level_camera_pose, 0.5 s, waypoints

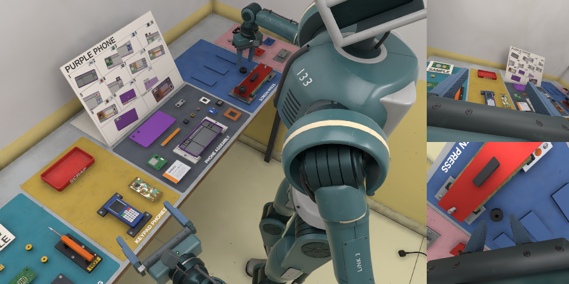R 182 928 1264, -1 100 -2, -89 -1 -45, 43. L -99 725 398, -66 7 75, 74 -12 66, 110. Base. Camera 993, 5 75 66, 100 -6 0
R546732566499600498411499455043 L475681350434507575574488566110 B500500500

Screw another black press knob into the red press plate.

R546740567499600500418499443043
